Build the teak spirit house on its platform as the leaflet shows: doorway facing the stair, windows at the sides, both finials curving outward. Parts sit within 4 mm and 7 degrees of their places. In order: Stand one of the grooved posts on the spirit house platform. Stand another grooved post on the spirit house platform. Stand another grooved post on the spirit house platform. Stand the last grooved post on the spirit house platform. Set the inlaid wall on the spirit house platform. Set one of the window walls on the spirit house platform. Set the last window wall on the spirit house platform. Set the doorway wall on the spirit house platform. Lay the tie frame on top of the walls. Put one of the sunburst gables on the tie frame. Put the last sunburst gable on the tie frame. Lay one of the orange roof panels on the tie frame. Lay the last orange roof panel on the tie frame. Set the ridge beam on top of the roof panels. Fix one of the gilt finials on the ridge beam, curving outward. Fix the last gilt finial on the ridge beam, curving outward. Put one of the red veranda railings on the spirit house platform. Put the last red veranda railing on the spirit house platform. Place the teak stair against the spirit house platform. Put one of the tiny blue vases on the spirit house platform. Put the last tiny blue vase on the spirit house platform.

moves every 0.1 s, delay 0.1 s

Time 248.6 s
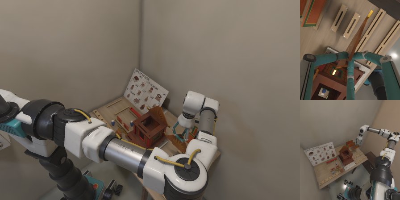C543 R552677370501600501426501433002t500490699i505504698m496504699e524593284

R446458503
R443465510e503505505
R441476519
R441487527i489492495m512491494
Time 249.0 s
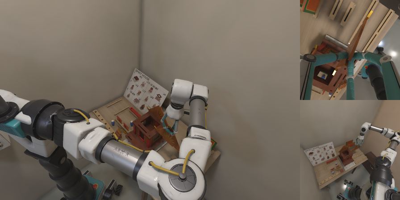C543 R534664372501600501426501433002t500490699i505504698m496504699e524593284

R443499534
R445508538
R447514540
R448516541
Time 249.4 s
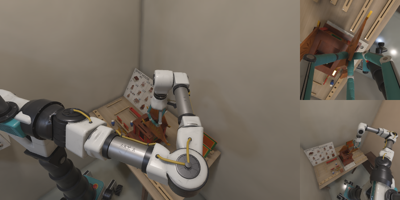C543 R516664384501600500426501433002t500490699i505504698m496504699e532600300

R455518536500500501500
R465518527
R478515516
hold
